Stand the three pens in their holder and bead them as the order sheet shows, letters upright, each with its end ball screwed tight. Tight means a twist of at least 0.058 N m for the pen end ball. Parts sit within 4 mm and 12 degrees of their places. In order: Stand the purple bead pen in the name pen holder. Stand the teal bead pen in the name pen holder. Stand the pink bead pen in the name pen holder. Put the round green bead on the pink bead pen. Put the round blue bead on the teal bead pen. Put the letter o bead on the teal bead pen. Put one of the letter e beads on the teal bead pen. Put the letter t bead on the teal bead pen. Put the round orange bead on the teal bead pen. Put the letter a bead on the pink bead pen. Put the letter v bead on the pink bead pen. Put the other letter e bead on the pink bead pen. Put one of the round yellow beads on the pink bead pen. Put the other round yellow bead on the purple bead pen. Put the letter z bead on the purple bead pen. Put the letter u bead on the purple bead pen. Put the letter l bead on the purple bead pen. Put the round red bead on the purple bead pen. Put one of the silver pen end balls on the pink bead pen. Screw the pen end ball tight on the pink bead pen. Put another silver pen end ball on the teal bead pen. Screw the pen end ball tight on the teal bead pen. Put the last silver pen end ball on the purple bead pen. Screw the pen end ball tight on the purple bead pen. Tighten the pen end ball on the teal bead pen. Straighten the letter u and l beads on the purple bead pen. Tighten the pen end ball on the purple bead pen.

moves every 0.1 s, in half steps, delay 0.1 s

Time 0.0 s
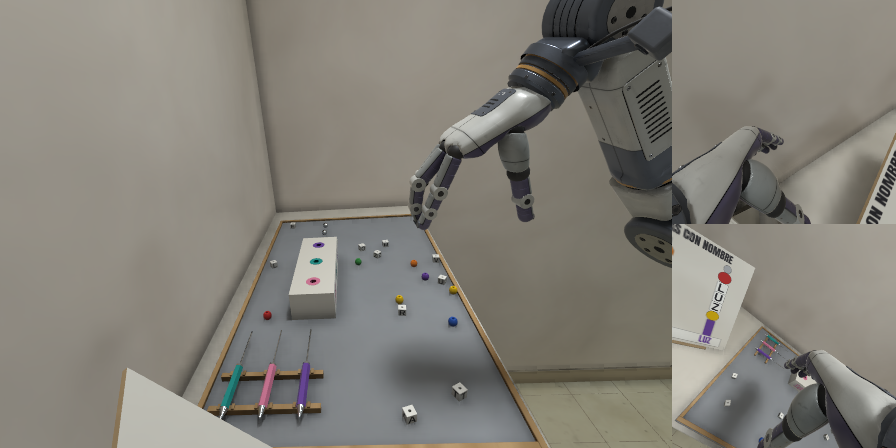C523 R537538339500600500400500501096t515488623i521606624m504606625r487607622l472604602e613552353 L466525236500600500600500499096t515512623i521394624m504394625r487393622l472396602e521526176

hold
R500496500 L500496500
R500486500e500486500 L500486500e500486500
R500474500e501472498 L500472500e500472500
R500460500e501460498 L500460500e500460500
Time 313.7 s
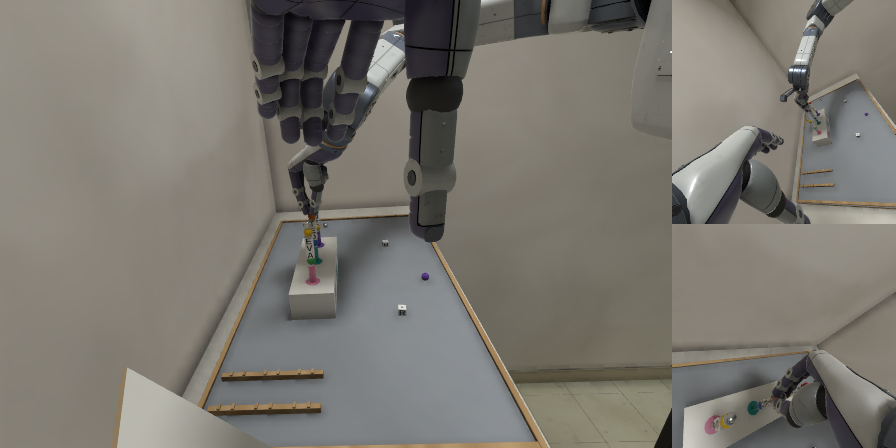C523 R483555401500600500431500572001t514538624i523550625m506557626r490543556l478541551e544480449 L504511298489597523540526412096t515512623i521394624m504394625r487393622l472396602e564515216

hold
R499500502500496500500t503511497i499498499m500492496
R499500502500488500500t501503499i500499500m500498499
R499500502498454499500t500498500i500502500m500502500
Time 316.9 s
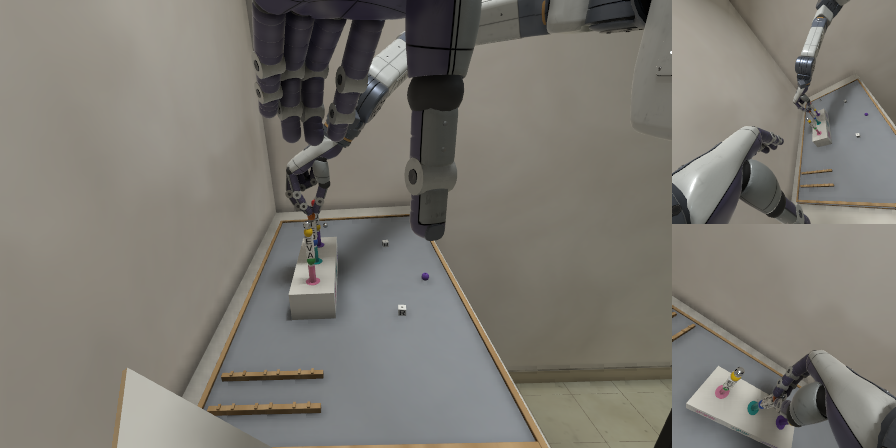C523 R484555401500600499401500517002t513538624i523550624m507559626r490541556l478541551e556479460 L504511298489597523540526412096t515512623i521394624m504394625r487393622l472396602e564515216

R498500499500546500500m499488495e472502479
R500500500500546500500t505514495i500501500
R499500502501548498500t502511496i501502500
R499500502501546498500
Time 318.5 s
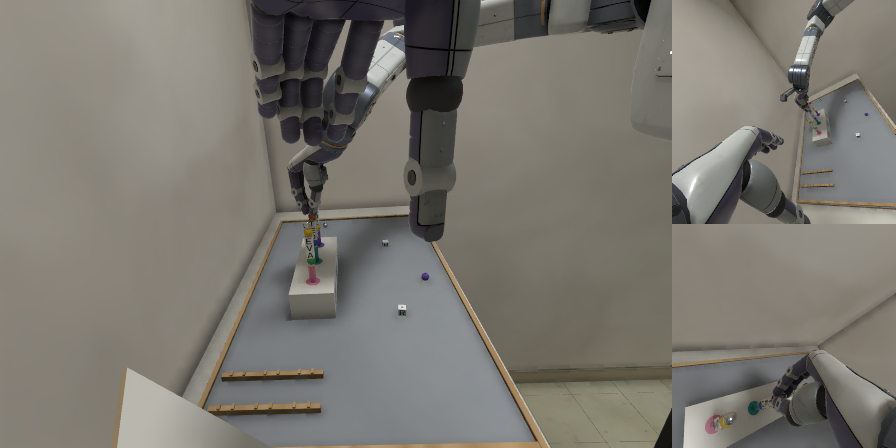C523 R483555401500600499429500571003t516537625i523551624m505559626r490543556l478541551e544480450 L504511298489597523540526412096t515512623i521394624m504394625r487393622l472396602e564515216

R502500501500430500500t500496500i500505501m500505500
R503500503500406500500t500492500i501511501m500508500r500498502l500499501
R503500503499398502500i501510501m501504500r500499504l500499503e562484551
R502500501499402502500t499496499r500497505l501497504
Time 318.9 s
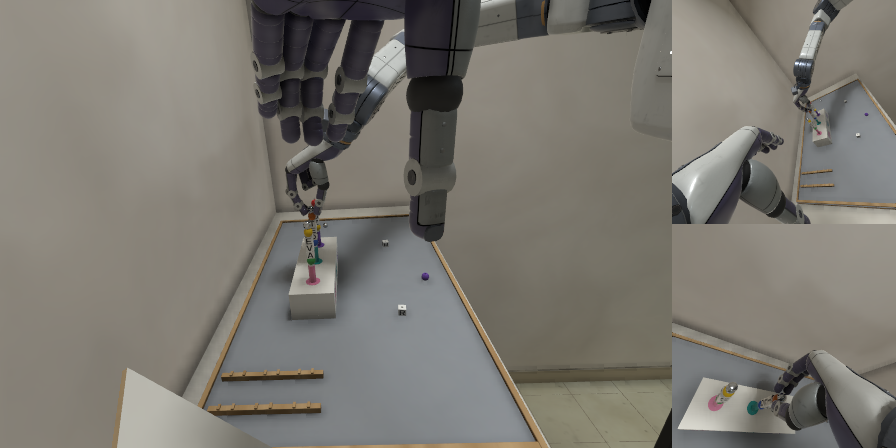C523 R484555402501600500401501517018t516530625i524561625m506566626r490542558l478541552e556478460 L504511298489597523540526412096t515512623i521394624m504394625r487393622l472396602e564515216

R501498498499412502500i500503500m501499499r500499506l501499505e537476526 Le501498498
R501500498498420499500t500507500i500495500m500494499r500499507l501499506
R498498499498430499500t500505500i500495500e508464503
R497498501497442501500i500495500m500495500
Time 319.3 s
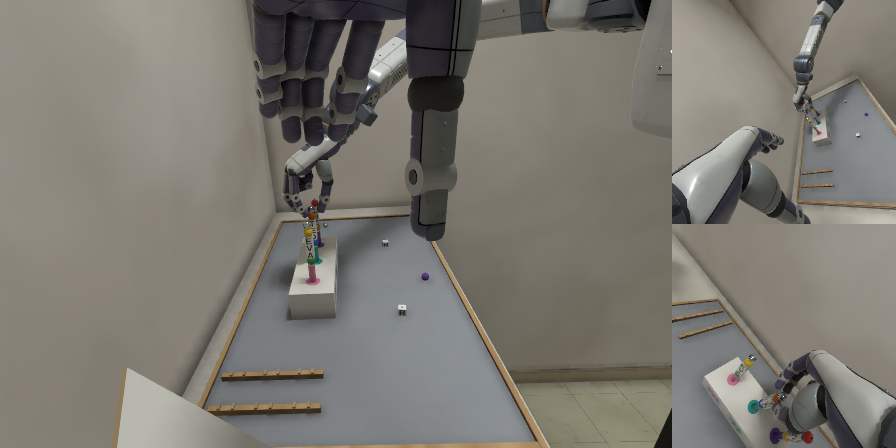C523 R484555401501600500409501459012t515533624i524560625m506561625r490540566l479539559e560472463 L504511298489597523540526412096t515512623i521394624m504394625r487393622l472396602e564515216

R499498502499450502500t500504500i500495500m500495500
R499498502499452502500i500495500m500495500
R498498499499466502500t500501500i500495500m500498500e501516503
Rt500501500
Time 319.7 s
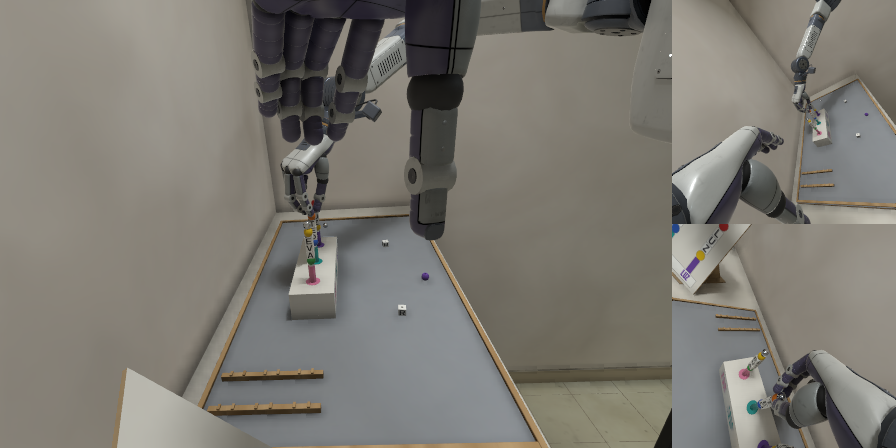C523 R484555402500600500427500432006t516535625i524554626m506558626r490540566l479539560e560472463 L504511298489597523540526412096t515512623i521394624m504394625r487393622l472396602e564515216

Rt500508497i499497498m500496498r500500499l500500499
Rt501513496i499496498m500494497r500500497l500500497
Rl501500497
Ri499495498m499494497r500500497
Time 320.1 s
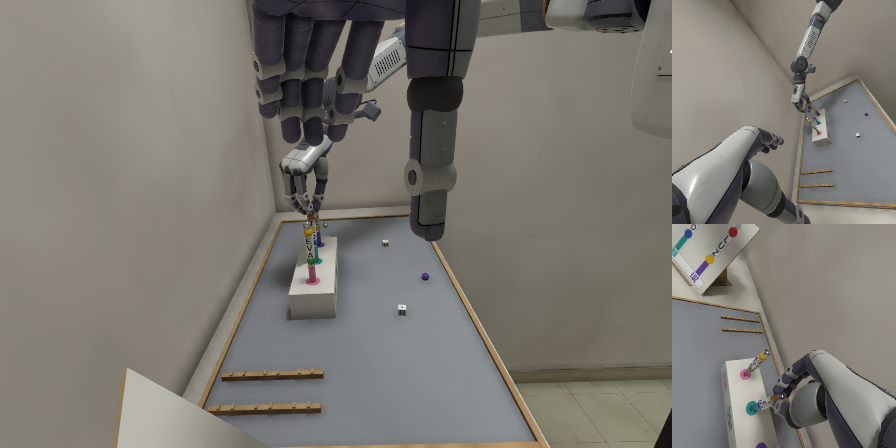C523 R484555401500600500428500431003t516537624i524554625m507557625r490540564l479539557e560473463 L504511298489597523540526412096t515512623i521394624m504394625r487393622l472396602e564515216

R502500501500514500500t500510497r500500497l501501497e505504504
R502500501500534500500r500500497 Le499504504
R500500500498544499500r500500497l500500498
R499500497500546500500i499497499r500500497l500500498
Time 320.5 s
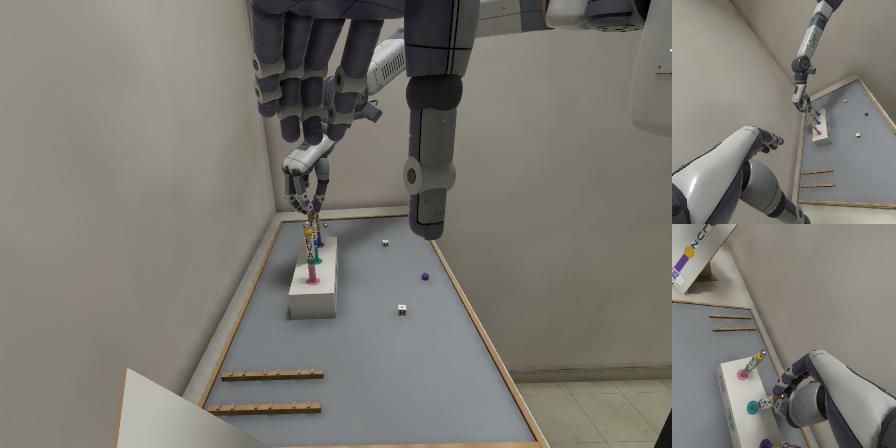C523 R484555402500600500415500447003t515537624i524552625m506557625r490540561l479540554e561473464 L504511298489597523540526412096t515512623i521394624m504394625r487393622l472396602e564516216

R499500497500548500500
R498500499500548500500
R499500502500548500500m500493497r500501498l500501499e491508495
R498498499500546500500
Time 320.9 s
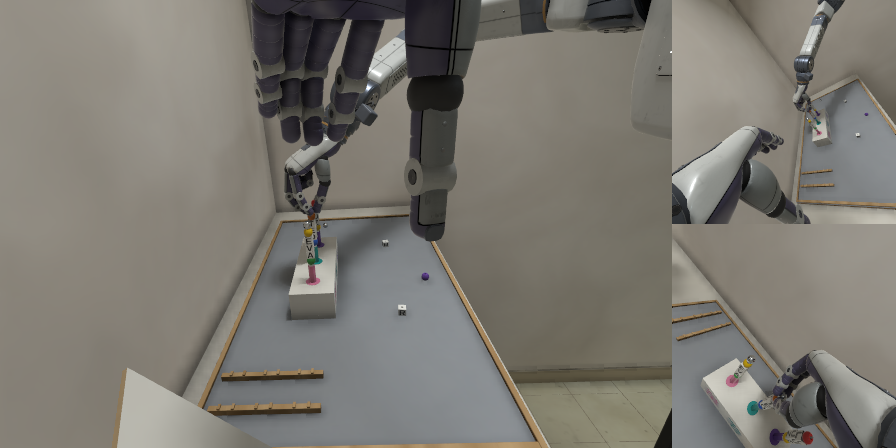C523 R484555401500600500402500479002t515537624i523551624m506558625r491540558l479540553e560475463 L504511298489597523540526412096t515512623i521394624m504394625r487393622l472396602e564516216

R498498499500546500500
R498500499500548500500t502511497i499499500m500491497r499501499l500501499
R500500500500548500500
R500500500500546500500e472500479
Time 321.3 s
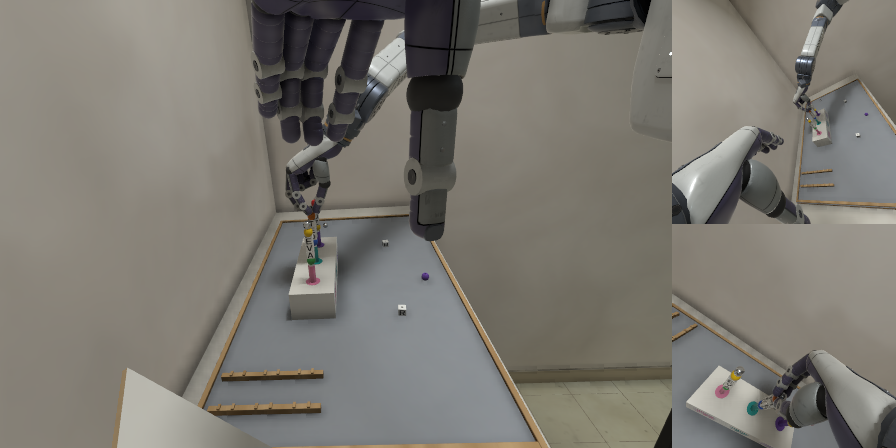C523 R484555401500600500401500515002t514538624i523551624m506559626r490541557l478541551e556478460 L504511298489597523540526412096t515512623i521394624m504394625r487393622l472396602e564516216

R498500499500546500500m500491495r500501499
R498500499501546498500
R498500499501546498500
R498500499500548500500t506510496i500501500m499490495r500501499
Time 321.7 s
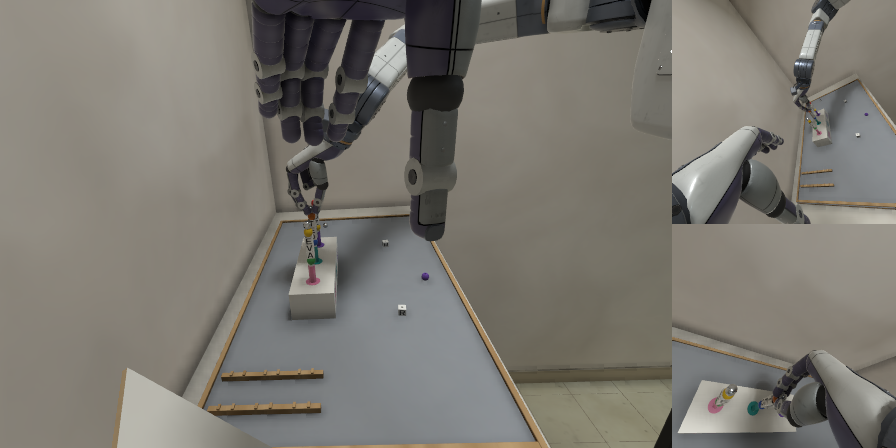C523 R483555401500600500412500547002t512538624i523550624m507559626r490542556l478541551e550478455 L504511298489597523540526412096t515512623i521394624m504394625r487393622l472396602e564515216

R500500500500546500500
R500500500501544498500t507512496m498488495e472502473
R500500500501532498500t502510497m499489496
hold
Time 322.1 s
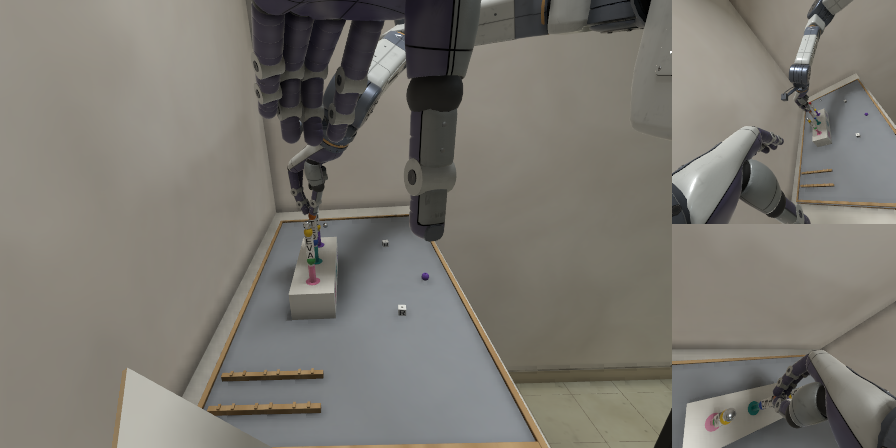C523 R483555401500600499430500572002t516538624i523551624m506559626r490543556l478541551e544480450 L504511298489597523540526412096t515512623i521394624m504394625r487393622l472396602e564516216

Rt501511496i500499500m499489495
Rt502514495m499488494
Rt502515494i500498499
hold
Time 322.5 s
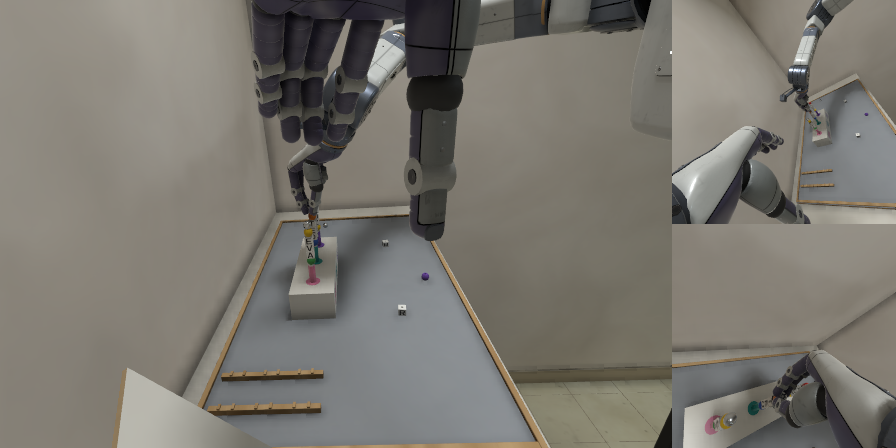C523 R483555401500600500431500572001t516538624i523550624m507558626r490543556l478541551e544480449 L504511298489597523540526412096t515512623i521394624m504394625r487393622l472396602e564516216

Rt501509497m499492496
R501500503500496500500t500501500i500500501m499499500
R501500503500478500500t500498500i500502501m499502500
R501500503500442500500t500496500i500504500m500504500
R501502503500412500500t500493500i501512501m500507500r500499501l500499501e555486552
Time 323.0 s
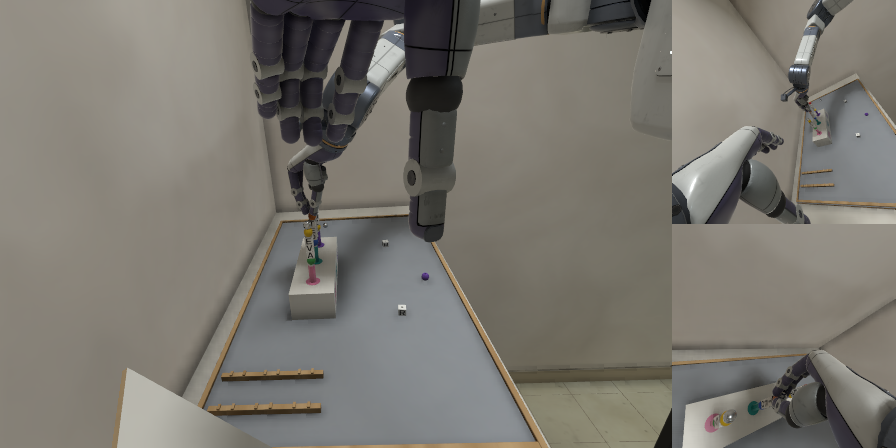C523 R483555401500600500422500563005t516536624i523551625m507560626r490543556l478541551e548479453 L504511298489597523540526412096t515512623i521394624m504394625r487393622l472396602e564516216

R503500503499398502500t499493500i500512500m500505499r500499502l501498503
R502498501497398501500t499496500m500502499r500499505l500498505
R502498501497410501500i500503500r500499504e544478531 Le500500500
R500498500499418502500t500501500m500499500r500499506l500500506
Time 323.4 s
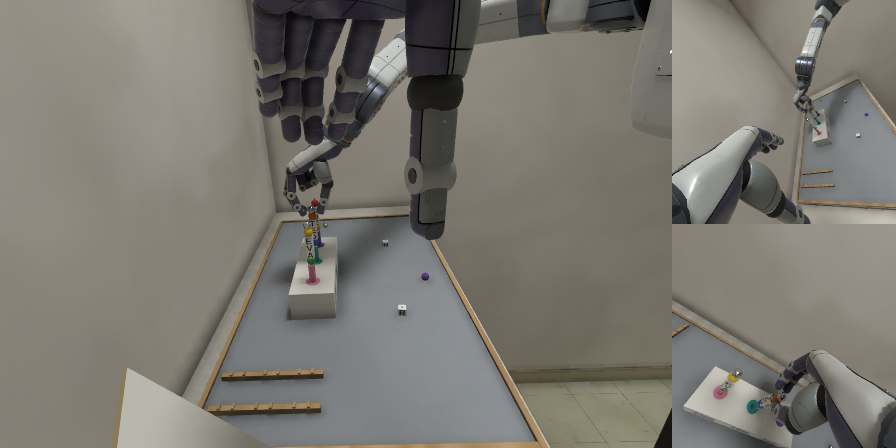C523 R484555402501600500400501496020t515530624i523563625m507565625r490541559l478539555e559476462 L504511298489597523540526412096t515512623i521394624m504394625r487393622l472396602e564516216

R498498499499430502500t500505500i500497500m500495500r500499506l501500504e508462503
R497498501497442501500i500496500
R497498501497450501500i500496500m500495500
R499500502500454500500t500503500i500496500m500495500
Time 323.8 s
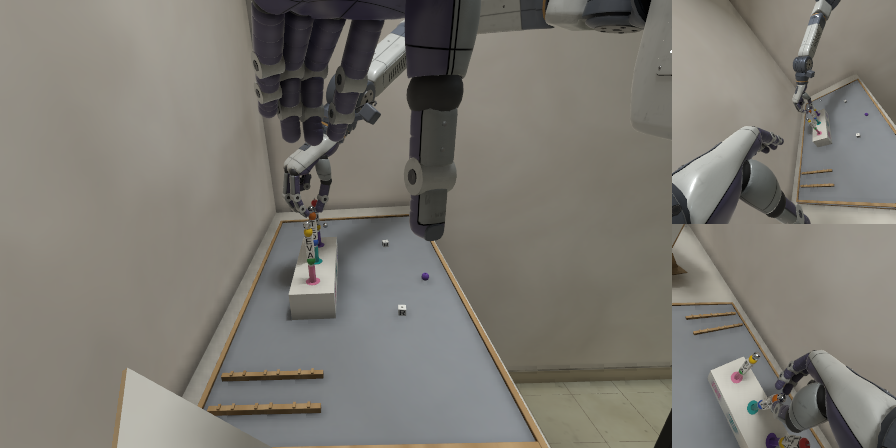C523 R484555401500600500414500449012t515534624i524561625m507561625r490540566l479539559e560469462 L504511298489597523540526412096t515512623i521394624m504394625r487393622l472396602e564515216

R499498502500460500500t500503500i500496500m500495500e501522503
R500500500500478500500t500498500i500496500m500499500
Ri500496500
Ri500496500
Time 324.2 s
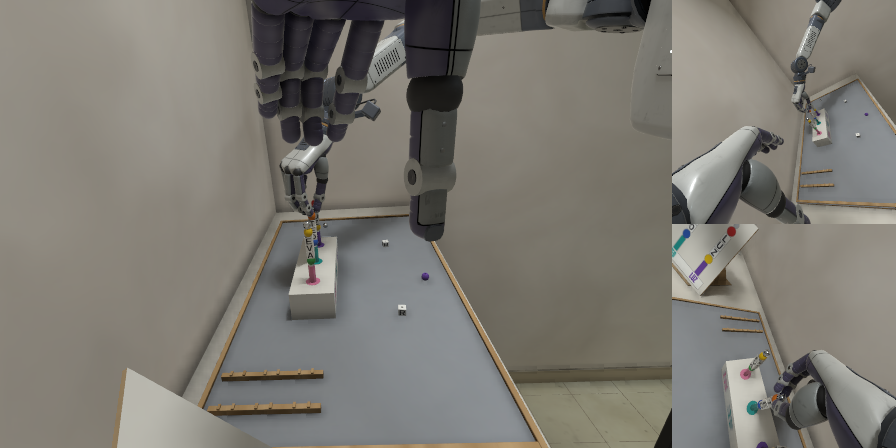C523 R484555402500600500428500431009t516534624i524556625m507558626r490540566l479539559e560472463 L504511298489597523540526412096t515512623i521394624m504394625r487393622l472396602e564515216

Ri500495500
Rt500503500i500500499m499498500
R500500500500506500500t500509498i499498499m499495498r500500498l500500499
R500500500500524500500t501513496i499497498m499493497r500500497l500500497e507504505
